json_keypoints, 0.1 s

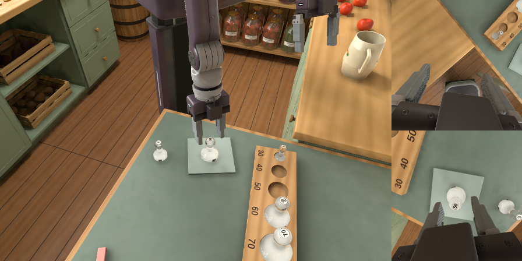R 441 -267 96, 17 -4 -98, -20 -98 0, 52. L 438 88 247, 41 -11 -91, -26 -97 0, 94. Camera 844 -586 657, -57 39 -73, 56 83 0
{"right": {"points": [420.2, -263.0, 214.5, 447.7, -232.1, 96.3, 433.3, -302.5, 96.4]}, "left": {"points": [389.6, 100.9, 355.9, 423.6, 33.0, 246.9, 453.0, 143.2, 247.0]}}

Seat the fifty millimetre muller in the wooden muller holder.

{"right": {"points": [421.5, -261.1, 196.5, 448.9, -230.3, 78.3, 434.6, -300.6, 78.4]}, "left": {"points": [389.9, 101.1, 355.8, 423.8, 33.2, 246.7, 453.2, 143.4, 246.9]}}
